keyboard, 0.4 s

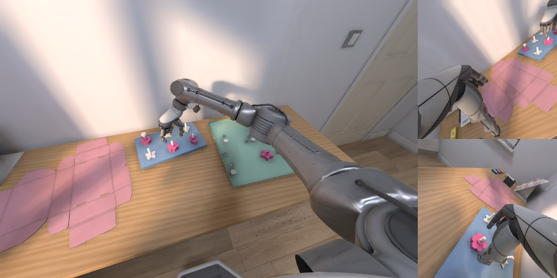R -164 501 520, 3 100 1, -88 3 -48, 41, tips 12 11 134, 16 90 136, 7 47 79, -11 44 70. L -564 271 105, 0 100 0, 26 0 -97, 104, tips 9 10 133, 25 -112 135, 7 -113 135, -11 -113 131. Base. Head -15 44. Camera 596, 0 70 71, 100 0 0

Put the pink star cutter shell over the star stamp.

R> d104 r23 s6 e8 x1 thumb 0 1 0 middle 0 0 1 ring 0 -1 1 L> d1
